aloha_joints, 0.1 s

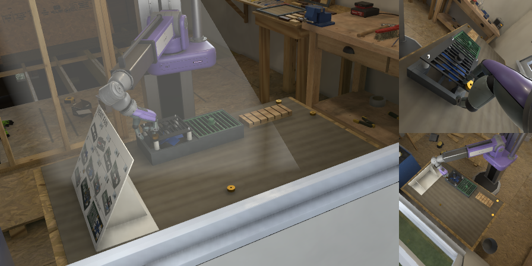R joints 28 86 235 30 -108 -124, 649 -224 122, 0 0 -100, -18 98 0, 17, tips 15 21 122, 16 70 123, 6 36 87, -9 31 78, -18 32 70. Torso joints 691. Base. Camera 2050 -362 870, -85 20 -48, 27 96 -7
[0.481, 1.504, 0.235, 0.523, -1.889, -2.158, 0.19, 0.015, 0.021, 0.122, 0.016, 0.070, 0.123, 0.006, 0.036, 0.087, -0.009, 0.031, 0.078, -0.018, 0.032, 0.070, 0.691, 0.000, 0.000, 0.000]

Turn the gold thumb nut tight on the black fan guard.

[0.466, 1.505, 0.239, 0.532, -1.881, -2.144, 0.22, 0.015, 0.021, 0.122, 0.014, 0.078, 0.122, 0.006, 0.036, 0.087, -0.008, 0.031, 0.077, -0.018, 0.032, 0.070, 0.691, 0.000, 0.000, 0.000]
